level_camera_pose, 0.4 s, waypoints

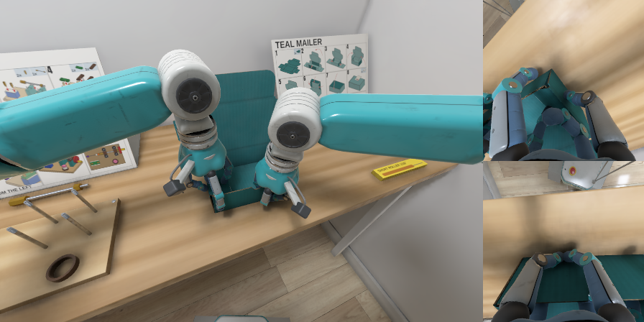R 64 336 239, -6 99 11, -87 -10 48, 1, tips 0 -7 123, 8 0 123, 0 7 123, -7 0 122. L -70 294 237, -1 100 5, -87 1 -49, 30, tips 0 9 123, 56 0 123, 0 -34 126, 17 0 79. Base. Head 1 43. Camera 1169, 0 68 73, 100 0 0
R516584310494599511413490548001t500500500i500500500m500500500r500500500 L482573309499600505413501451030t500500500i500500500m500500500r500500500 B500500500 E500500

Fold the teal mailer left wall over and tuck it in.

R516587310495599510413491548000t500512493i484500490m500483490r517500490 L482574310498600504413501451006t500503501m500514497
